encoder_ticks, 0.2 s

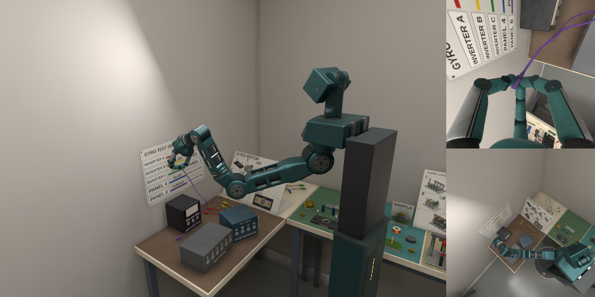R joints -47 65 91 -43 -97 -140, 565 372 412, 48 24 -85, -86 32 -39, 7, tips 0 -17 152, 8 4 149, -8 5 149. Torso joints 632. Base. Camera -456 961 867, 72 -62 -31, -67 -75 -4
1513,2790,3087,1553,948,460,7,0,-17,152,8,4,149,-8,5,149,632,0,0,2048

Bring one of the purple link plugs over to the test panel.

1512,2868,3066,1542,934,470,0,0,-1,144,-4,-3,141,4,-2,141,632,0,0,2048
